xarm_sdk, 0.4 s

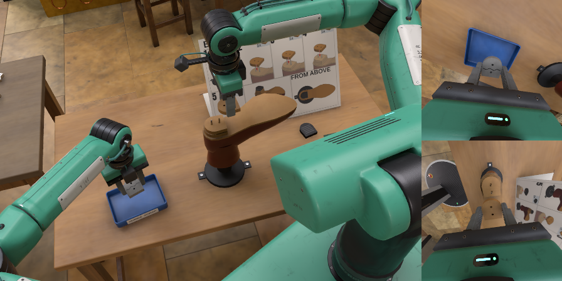R 526 -150 288, -1 -1 -100, 93 -36 0, 45. L 603 121 102, 0 0 -100, -10 -100 0, 45. Camera 2 235 989, 52 -32 -79, -60 -79 -7
right.set_servo_cartesian([526.0, -149.6, 288.2, -179.9, 0.9, 69.0])
right.set_gripper_position(345)
left.set_servo_cartesian([602.7, 121.0, 101.7, -180.0, 0.0, -5.7])
left.set_gripper_position(344)

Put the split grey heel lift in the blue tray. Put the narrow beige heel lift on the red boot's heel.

right.set_servo_cartesian([542.6, -119.6, 264.0, -180.3, 0.4, 67.0])
right.set_gripper_position(269)
left.set_servo_cartesian([602.6, 121.0, 102.5, -180.0, 0.0, -5.6])
left.set_gripper_position(268)
